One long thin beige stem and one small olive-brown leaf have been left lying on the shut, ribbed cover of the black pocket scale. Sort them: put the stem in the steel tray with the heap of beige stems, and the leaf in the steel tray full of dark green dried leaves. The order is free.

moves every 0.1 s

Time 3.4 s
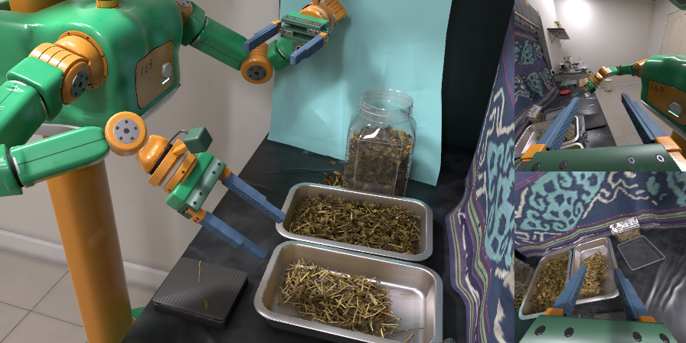C533 R503614388580557483459533415053e406584383 L502575462446507416416493554080e497603527

R495519500503513508500e520509497
R492522502504514510495
R490523506505513511500
R489523508505513511495
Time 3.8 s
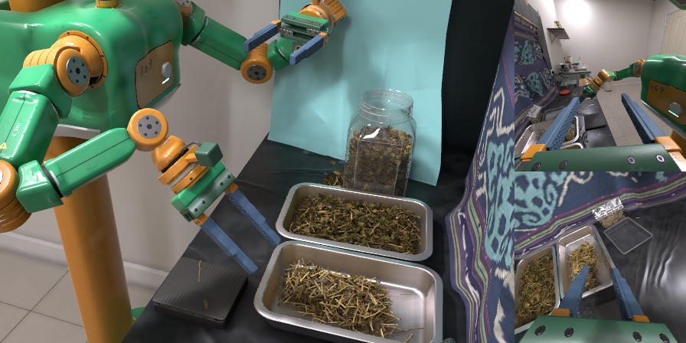C533 R500624389565570471436530429038e415593383 L502575462446507416416493554080e497603527

R486521509504514511500
R483520510504514511494
R481517511504514511500
R479513511504515511495e523509507
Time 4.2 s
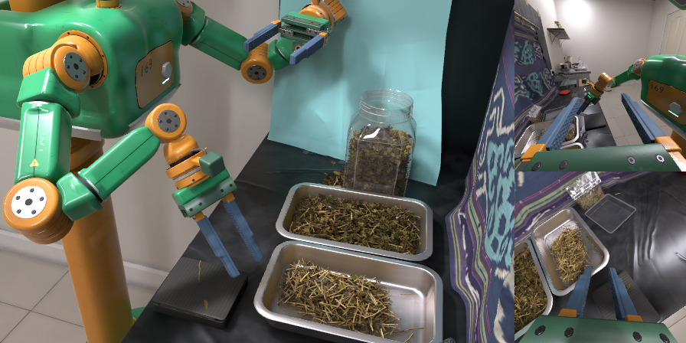C533 R493632393546581463419522446027e425602388 L502575462445507416416493554080e497603527

R478510512504515511500e522503504
R477508514505514511500e522489497
R476509516505514511500e522475491
R474511515504514511500e520472491
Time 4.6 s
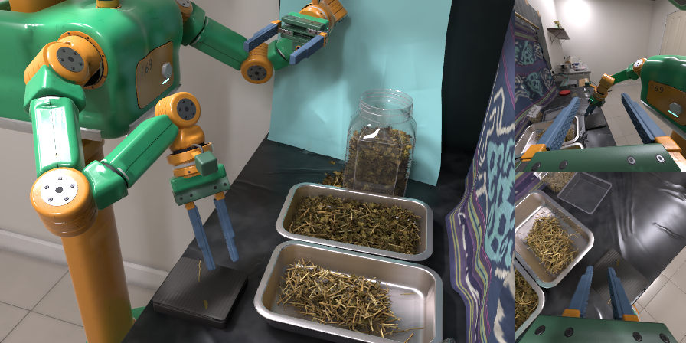C533 R483636399525588461407511466027e434598387 L502575462445507416416493554080e497603527

R475512513504513511500e516479495
R478512512504511509497e512488499
R483510510504509507497e508495501
R488508508503506505500e505499502
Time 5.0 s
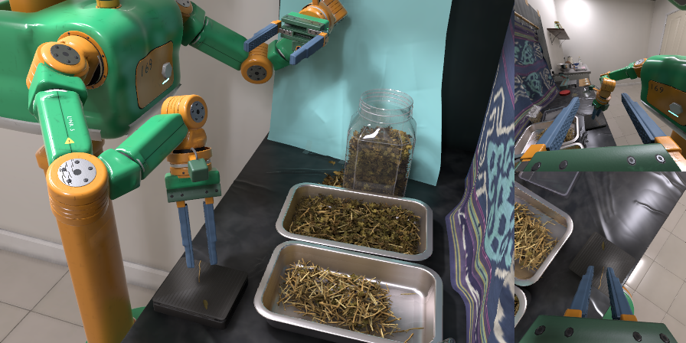C533 R475641404509592462402501481024e440592386 L502575462445507416416493554080e497603527

R493505505501503503500e503500501
hold
hold
R499500501501501500497
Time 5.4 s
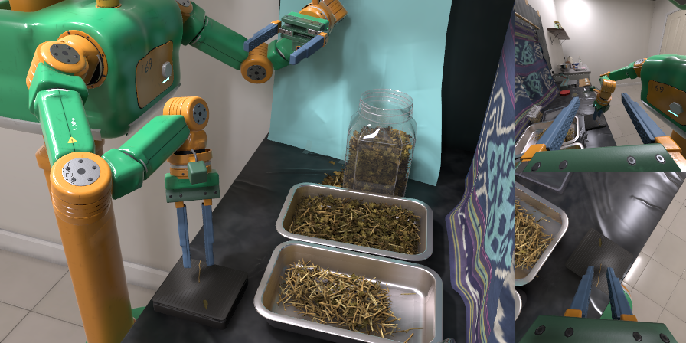C533 R474642405506593463401500483021e441592386 L502575462445507416416493554080e497603527

R499501501
R498503501500500500497
R498505502e501498499
R499505502e502496499
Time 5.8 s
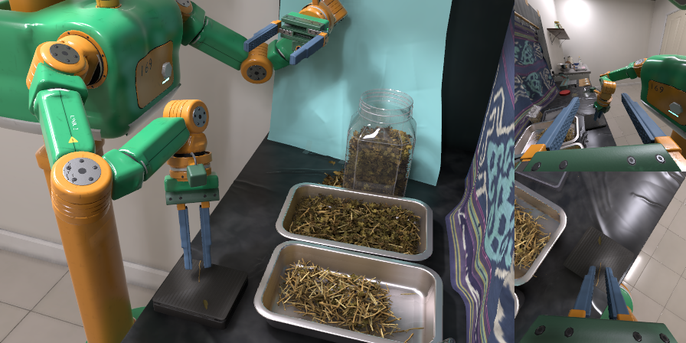C533 R474643405506593463401500483018e441592386 L502575462445507416416493554080e497603527

R499504502e502497499
R498504502e501498499
R498504502e501498499
R499504502500501499497e501498499
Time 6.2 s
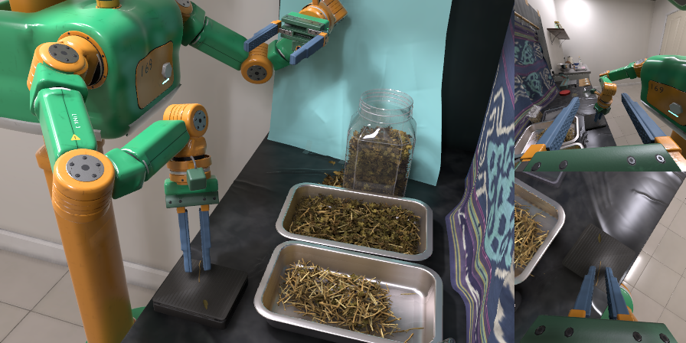C533 R473646406506593463401500484018e442591386 L502575462445507416416493554080e497603527

R499504502e501498499
R499505501e501498500
R499504501e501498500
R499502501e501497499
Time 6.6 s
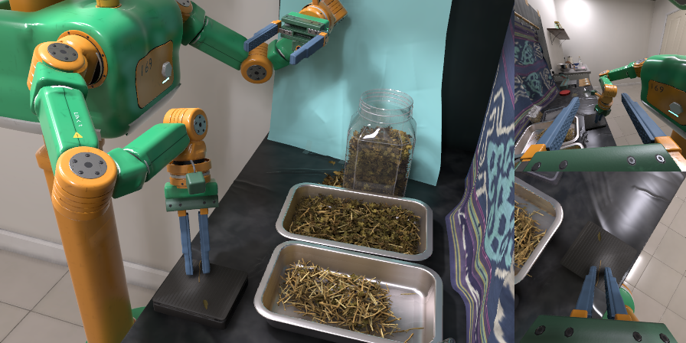C533 R473647406506592462401500484015e442590386 L502575462445507416416493554080e497603527

R499502501
R499500500
hold
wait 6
R499500500500500500497
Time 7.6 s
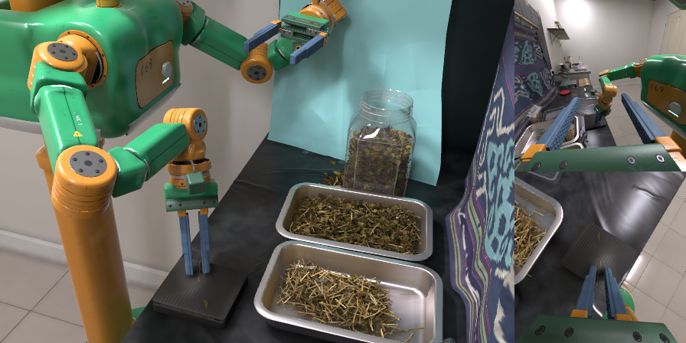C533 R473647406506593463401500484015e442589386 L502575462445507416416493554080e497603527

hold
hold
R500500501500500500497
hold
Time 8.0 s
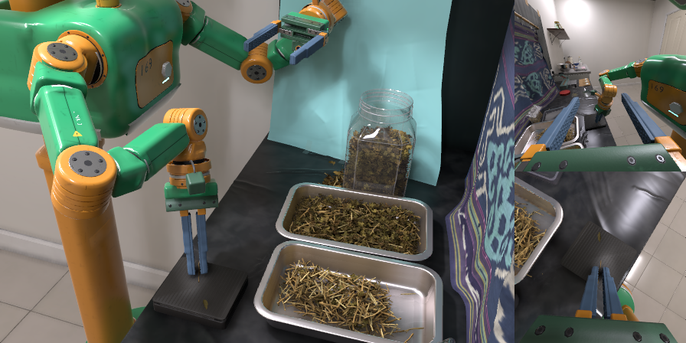C533 R473647406506593463401500484008e442589386 L502575462445507416416493554080e497603527

R499500500500500500497
R499500500
hold
R499499501
R499495500
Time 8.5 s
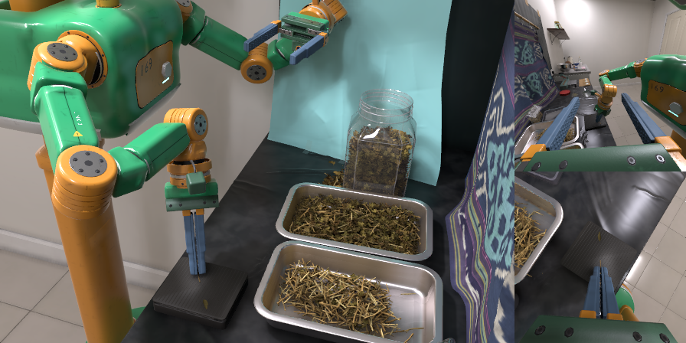C533 R473647406506593463401500484001e442589386 L502575462445507416416493554080e497603527

R499490500
R499482500e504485497
R499477500e505480496
R499485500e503488498
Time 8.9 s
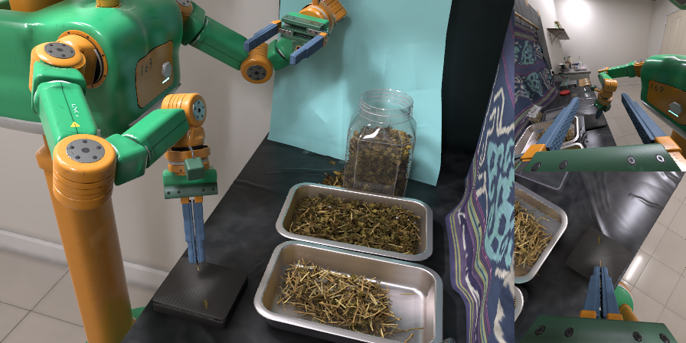C533 R473640406506593463401500484001e443584385 L502575462445507416416493554080e497603527

R499495500
hold
hold
R506496499500496500500e502492499
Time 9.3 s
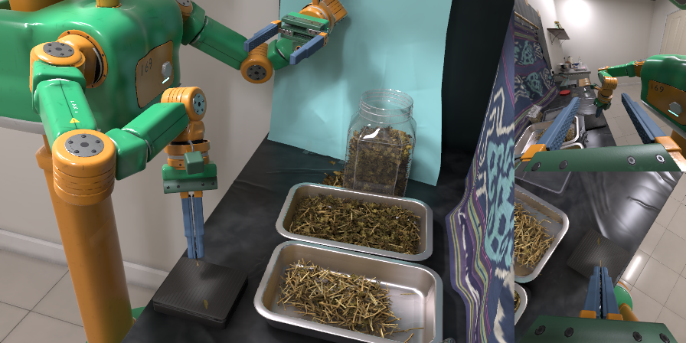C533 R473639406506593463401500484001e444583384 L502575462445507416416493554080e497603527

R514492497500493500500e504485499
R523491495499490499500e505485500
R530493493499487499500e505488501
R535495492499484499500e506490502
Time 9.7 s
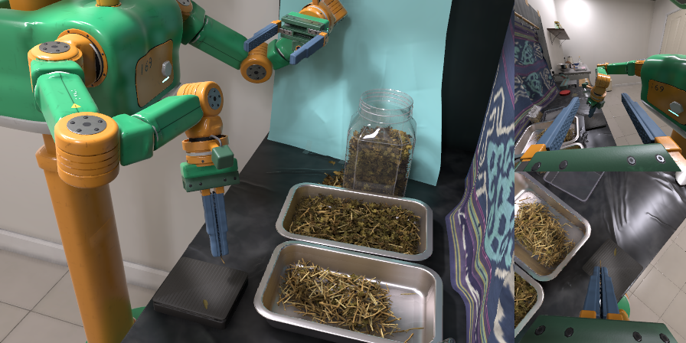C533 R483635403511592463405500470001e446577385 L502575462446507416416493554080e497602527

R539497491500483499500
R540499491500483498500
R540499491499483497500
R540499491499483498500
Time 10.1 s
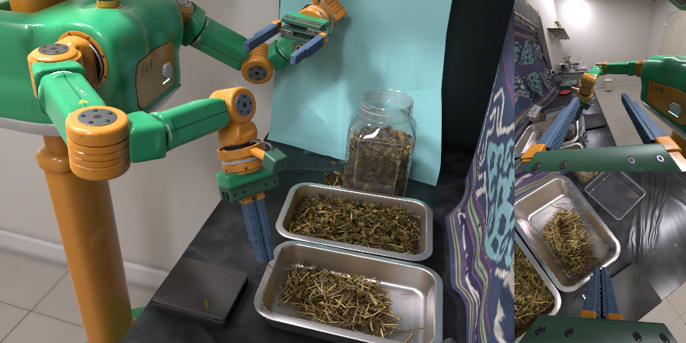C533 R502635398522592467417500445001e449575386 L502575462446507416416493554080e497603527

R540500492499482498500
R540502492499482498500
R539505492499483497500
R535512492499484497500
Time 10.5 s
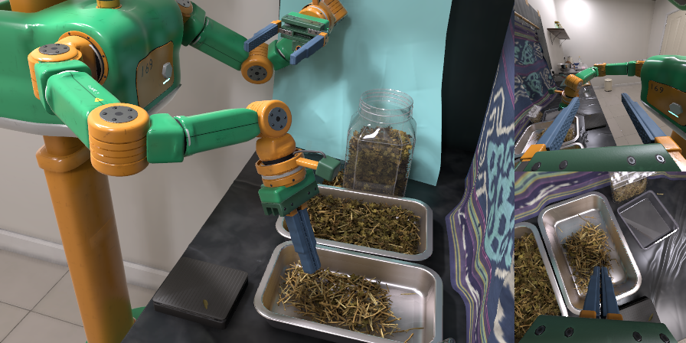C533 R520636394531591473433500425001e454576389 L502575462446507416416493554080e497603527

R530518494499484498500
R521520496499486498500
R513519498499489498500
R506515499500493498500
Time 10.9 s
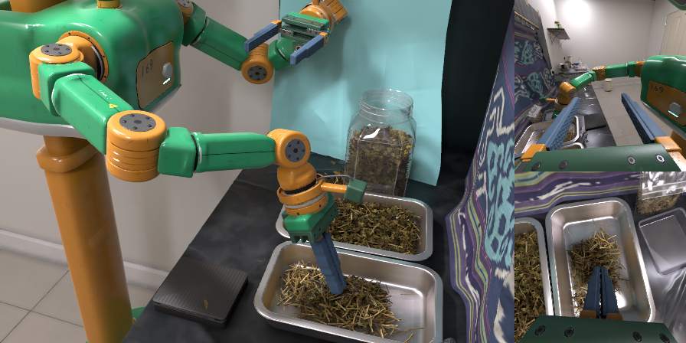C533 R529644392536590478448500414001e458580393 L502575462446507416416493554080e497603527

R502511500500495498500
hold
R499502501
R499501501500500500500
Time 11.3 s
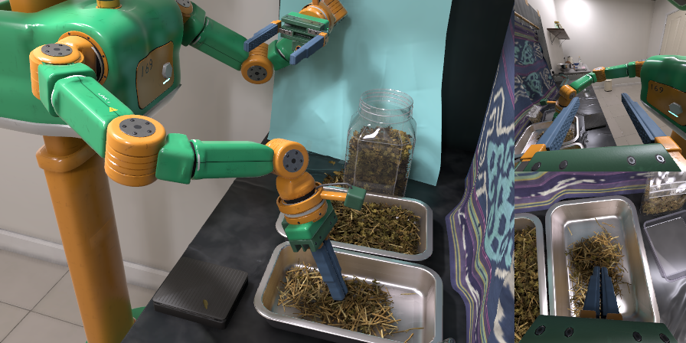C533 R529647392538590479451500413001e457582393 L502575462445507416416493554080e497603527

hold
hold
hold
R499499500
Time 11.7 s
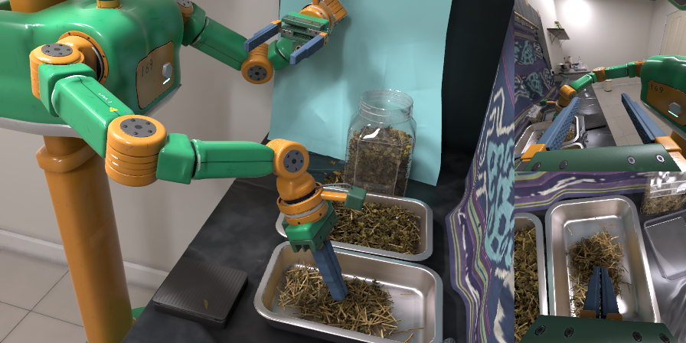C533 R529647392538590479451500413001e457582393 L502575462445507416416493554080e497603527

hold
hold
hold
hold
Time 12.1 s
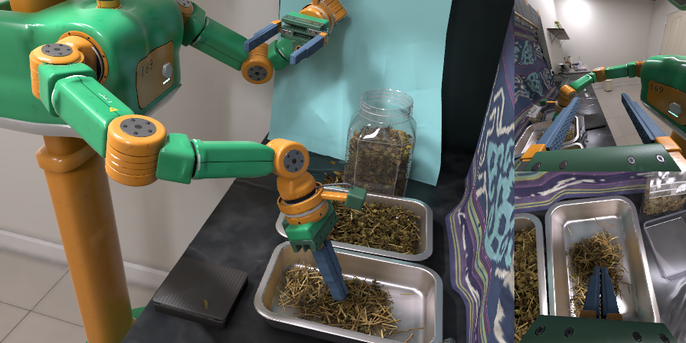C533 R529647392538590479451500413001e457582393 L502575462445507416416493554080e497603527

R499500501500500500524
hold
hold
hold
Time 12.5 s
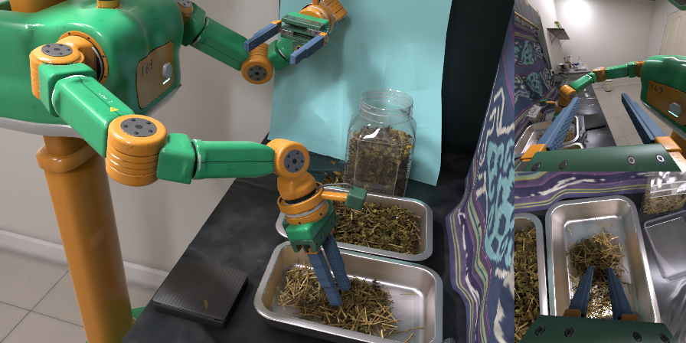C533 R529647392538590479451500413025e458582393 L502575462445507416416493554080e497603527

hold
hold
hold
hold
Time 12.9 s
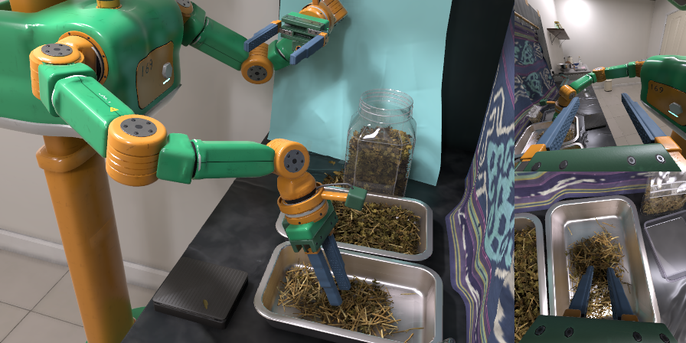C533 R529647392538590479451500413025e458582393 L502575462445507416416493554080e497603527

R498499501
hold
hold
hold
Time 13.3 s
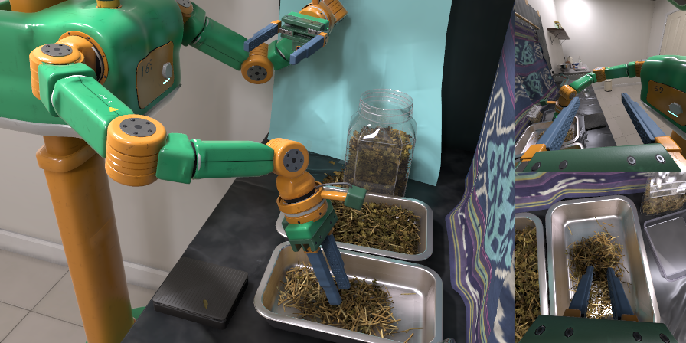C533 R529647392538590479451500413025e457582393 L502575462445507416416493554080e497603527

hold
hold
hold
hold
hold
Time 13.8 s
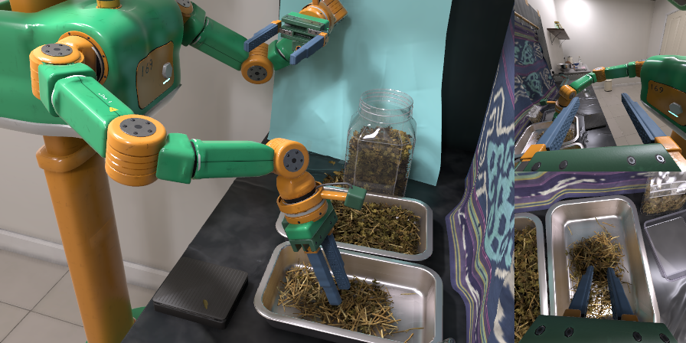C533 R529647392538590479451500413025e457582393 L502575462445507416416493554080e497603527

R496492500500503500500
R492483499500506500500
R485477498500510501500
R477476497501512501500
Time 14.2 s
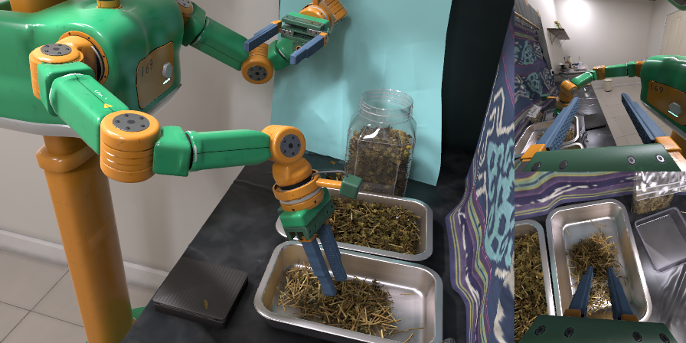C533 R526640392536590476444500417025e456579391 L502575462445507416416493554080e497603527

R467481496501514501500
R460488495501516502500
R456494494501516502500
R455499494501516502500
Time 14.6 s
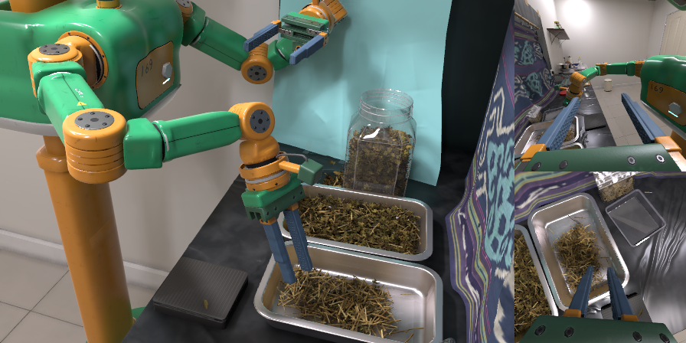C533 R510634390529591471427502432025e447576385 L502575462445507417416493554080e497603527

R455501494500516502500
R455502494500516503500
R455506495501517503500
R458511496501516502500
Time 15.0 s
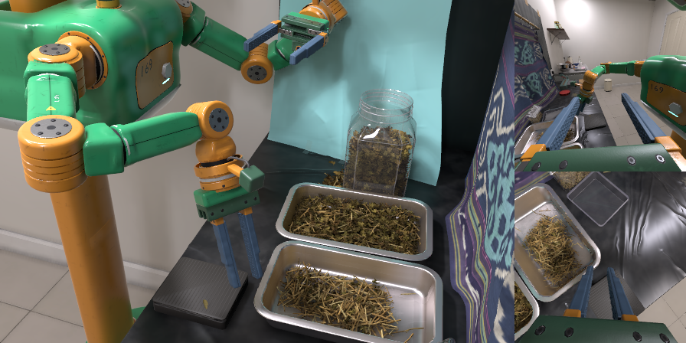C533 R491635388520592466413501451025e436576381 L502575462445507417416493554080e497603527

R465515496501514502500
R473516497501512502500
R481514499501509502500
R489511500500506502500
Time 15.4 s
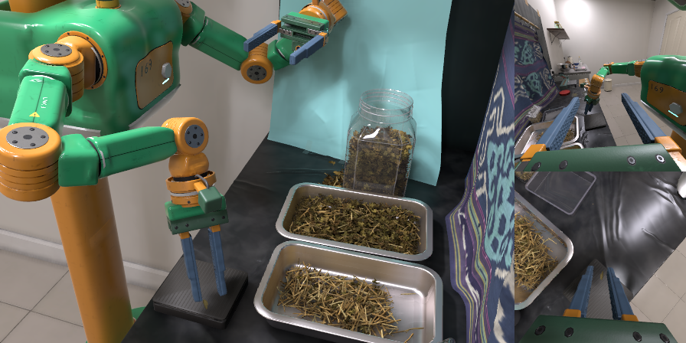C533 R479642387513593465406501467025e430578380 L502575462445507416416493554080e497603527

R494506500500503501500
hold
hold
hold
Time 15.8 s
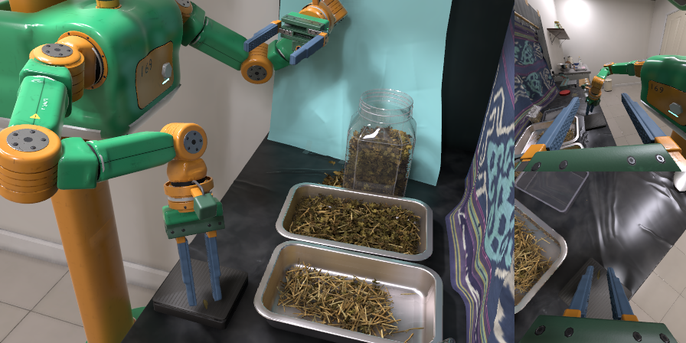C533 R478643387511593464405500470025e429579380 L502575462445507416416493554080e497603527

hold
hold
hold
hold
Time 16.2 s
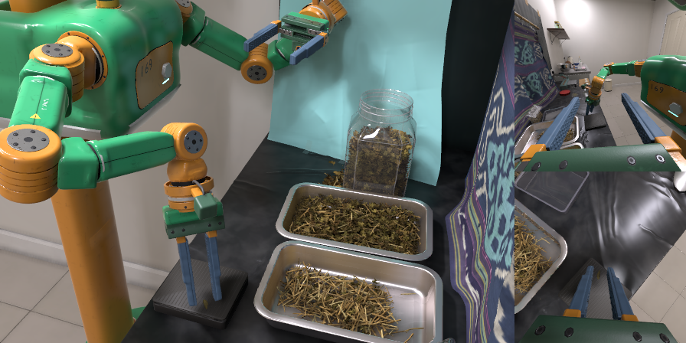C533 R478643387511593464405500470025e429579380 L502575462445507416416493554080e497603527

hold
hold
hold
hold
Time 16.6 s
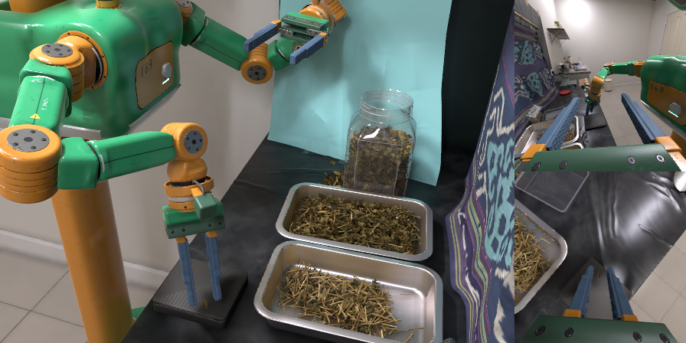C533 R478643387511593464405500470025e429579380 L502575462445507416416493554080e497603527

hold
R499500501500500500497
R500502501
R500504502500500500497
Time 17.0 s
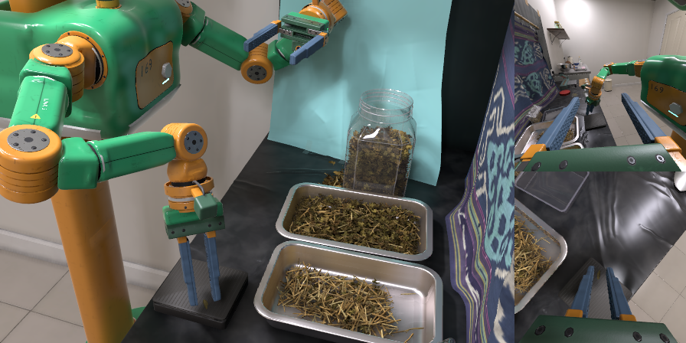C533 R478644387511593465405500470022e430579380 L502575462445507416416493554080e497603527

R500505502
R500505502
R499505501
R499504501
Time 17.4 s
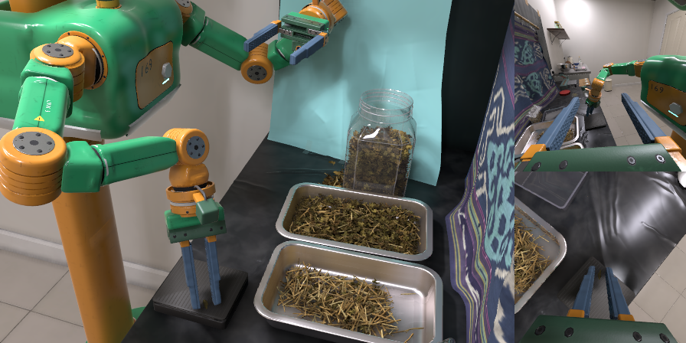C533 R478646387511593465405500470020e430580380 L502575462445507416416493554080e497603527

R499503501
R500502501
R500502500
R499502500
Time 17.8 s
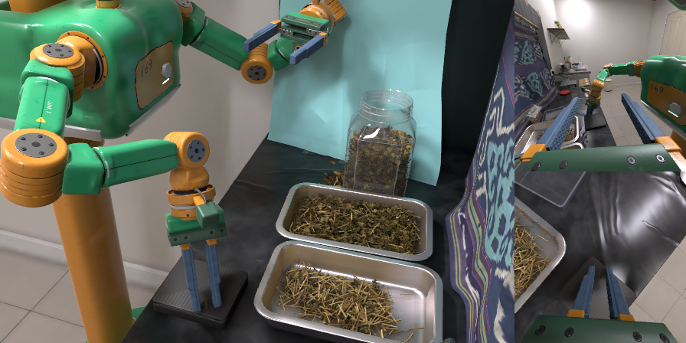C533 R478647387511593465405500470020e431580380 L502575462445507416416493554080e497603527

R499500501
hold
R499500500
hold
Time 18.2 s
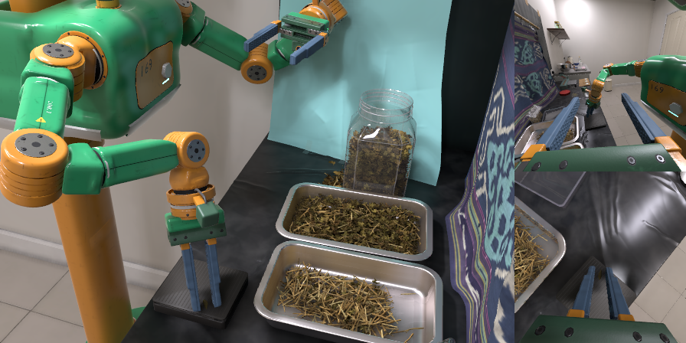C533 R478647387511593465405500470020e431580380 L502575462445507416416493554080e497603527

hold
hold
hold
R499499500500500500497
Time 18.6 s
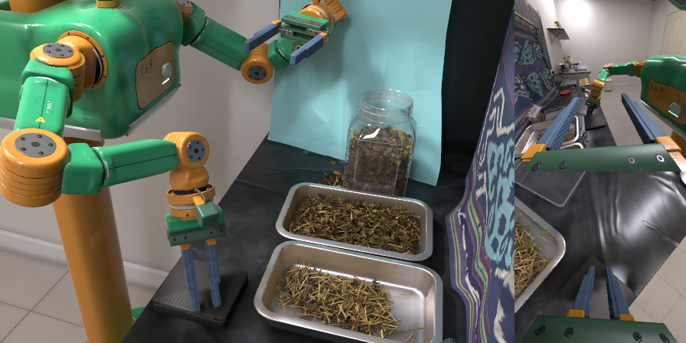C533 R478647387511593465405500470020e430580380 L502575462445507416416493554080e497603527

hold
hold
R500500501500500500497
hold
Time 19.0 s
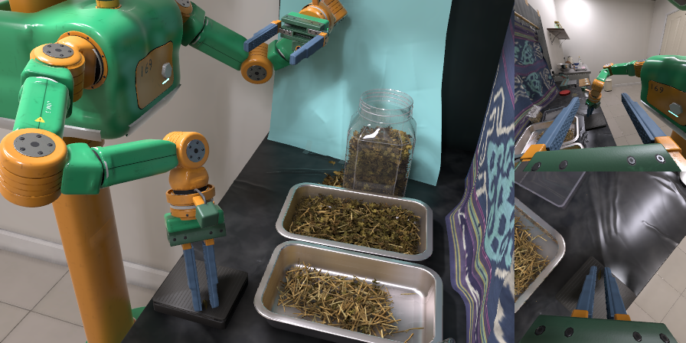C533 R478647387511593465405500470014e430580380 L502575462445507416416493554080e497603527

R499500501499500499497
hold
R499500500500500500497
hold
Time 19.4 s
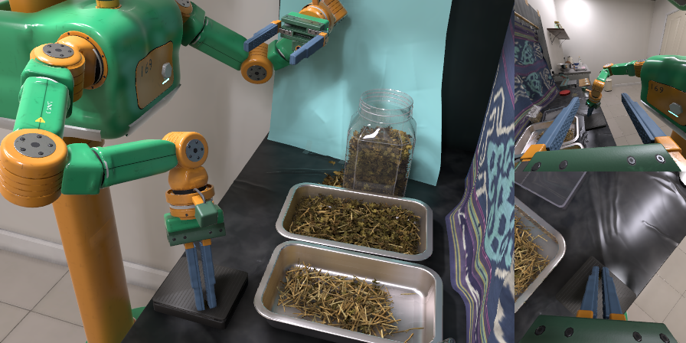C533 R478647387512593464405500470006e430580380 L502575462445507416416493554080e497603527

hold
R499499501
R499495501
R499489501
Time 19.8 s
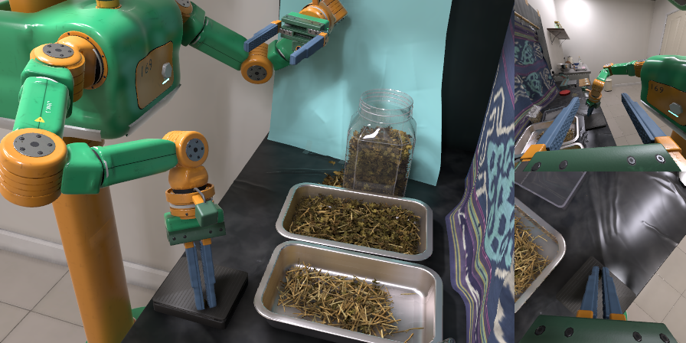C533 R478646387511593464405500470006e430580380 L502575462445507416416493554080e497603527

R499482501
R499478501
R499485500
R499495500
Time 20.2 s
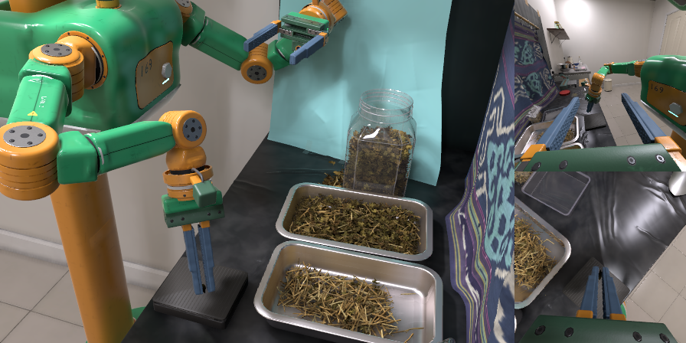C533 R478639387512593464405500470006e429577380 L502575462445507416416493554080e497603527

hold
hold
hold
hold
